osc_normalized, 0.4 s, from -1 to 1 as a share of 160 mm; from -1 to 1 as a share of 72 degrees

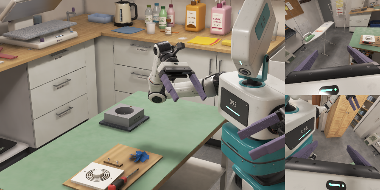R 311 -49 349, -8 85 -52, 96 21 19, 128. L 402 492 425, 85 -26 -46, -34 -94 -9, 128. Base. Camera 1040 1418 993, -32 -88 -36, -94 35 -1

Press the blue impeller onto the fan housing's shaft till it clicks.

[0.214, -0.153, -0.175, -0.159, 0.039, -0.048, -0.43, 0.000, 0.000, 0.000, 0.000, 0.000, 0.000, -1.00, 0.000, 0.000, 0.000]
